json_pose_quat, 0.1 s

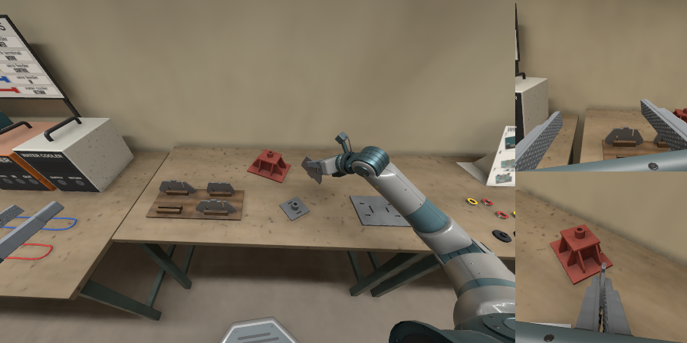R 652 -293 174, 74 24 -62, 30 -95 0, 6. L 425 485 299, 97 -22 -7, -20 -95 23, 128. Base. Camera 136 -10 638, 73 -8 -68, -11 -99 0
{"right": {"position": [0.652, -0.293, 0.174], "rotation": [0.068, -0.891, -0.138, -0.428], "gripper": 0.006}, "left": {"position": [0.425, 0.485, 0.299], "rotation": [0.152, 0.731, 0.003, 0.665], "gripper": 0.128}, "base": [0.000, 0.000, 0.000]}

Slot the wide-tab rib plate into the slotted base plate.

{"right": {"position": [0.622, -0.357, 0.166], "rotation": [0.044, -0.897, -0.088, -0.431], "gripper": 0.000}, "left": {"rotation": [0.152, 0.731, 0.004, 0.665]}}
